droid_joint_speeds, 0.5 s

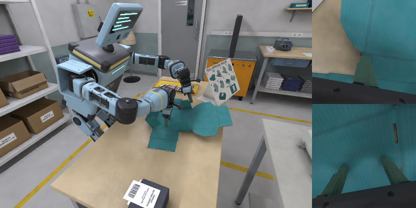R joints 104 21 -89 90 -103 86 -111, 510 -63 15, 0 0 -100, 1 -100 0, 70. L joints 107 25 -82 82 -116 81 -121, 637 120 87, 33 -1 -94, 2 -100 2, 0. Torso joints 397. Base. Camera 690 -885 650, -26 82 -51, 96 29 -2

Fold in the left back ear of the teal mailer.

[0.00, -0.01, 0.00, -0.01, 0.00, 0.00, -0.01, 0.36, -0.02, 0.14, 0.01, 0.37, 0.06, 0.14, 0.21, 1.00, -0.001, 0.000, 0.000, 0.000]
